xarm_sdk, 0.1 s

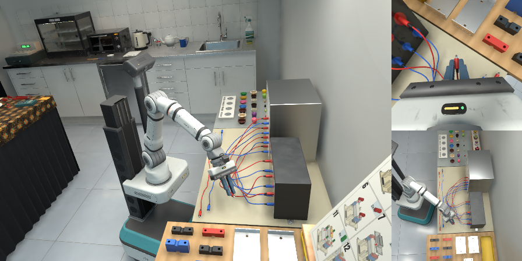R 635 -232 93, 47 -32 -82, -56 -83 0, 10. Base. Camera 998 -1059 909, -45 75 -49, 88 46 -11
arm.set_servo_cartesian([635.3, -231.6, 93.4, 179.8, -34.7, -33.7])
arm.set_gripper_position(80)
base.move(0.0, 0.0, 0.0)

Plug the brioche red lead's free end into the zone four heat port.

arm.set_servo_cartesian([651.3, -218.9, 103.9, 179.9, -34.4, -24.3])
arm.set_gripper_position(0)
